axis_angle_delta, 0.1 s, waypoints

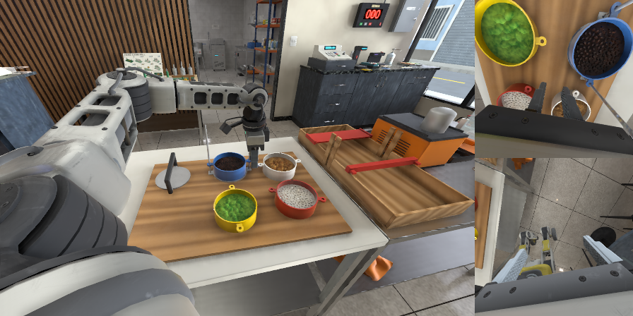R 313 -255 386, 0 0 -100, 0 -100 0, 110. L 485 361 126, 4 -3 -100, 68 73 0, 31. Base. Head 44 35. Camera 103 62 474, 59 57 -57, 70 -71 0

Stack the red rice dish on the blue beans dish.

right position: 0.0 -0.1 0.1
left position: -0.1 -4.9 -0.2; rotation: 0.44 0.42 -0.80 4.5
base: 0.0 0.0 0.0
head: -1.0 -0.1
